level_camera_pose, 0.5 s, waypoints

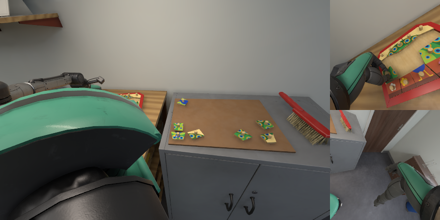R 397 155 -206, 0 100 -1, 87 0 50, 96, tips 15 -12 123, 21 106 124, 4 106 125, -13 107 122, -28 104 102. L -385 414 652, 1 100 1, 5 1 -100, 2, tips 15 -34 125, 16 -56 126, 6 -44 68, -10 -41 60, -21 -40 55. Base. Head 60 35. Camera 1359, -4 60 80, 100 7 0
R599539199500600499587500550096t500500500i500500500m500500500r500500500l500500500 L404603413501600501505501400002t500500500i500500500m500500500r500500500l500500500 B500500500 E500500

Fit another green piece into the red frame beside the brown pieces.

L403606412501600501505501400000t501494498i501506499
